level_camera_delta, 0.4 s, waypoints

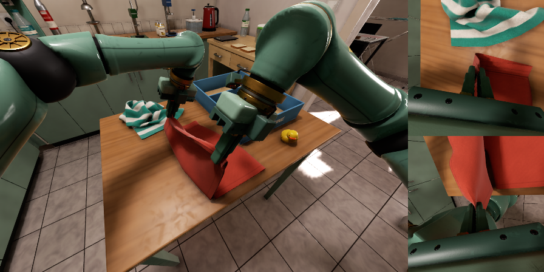R 31 227 163, -41 88 -24, 77 47 44, 3. L -120 294 399, -39 92 -2, 82 36 44, 7. Base. Head 3 46. Camera 399, 0 72 70, 100 0 0

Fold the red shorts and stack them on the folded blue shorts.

R534524519496500508499 L520514509500502508501 B500500500
